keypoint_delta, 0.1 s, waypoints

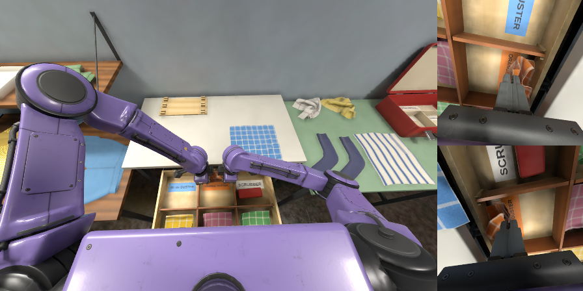R 31 652 225, -13 99 0, 3 0 -100, 4. L -56 652 221, 13 99 0, -4 0 100, 3. Base. Camera 749, 0 85 53, 100 0 0

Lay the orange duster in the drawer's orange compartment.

R501532476500500505500500496 L500532477501501495501501504 B500500500
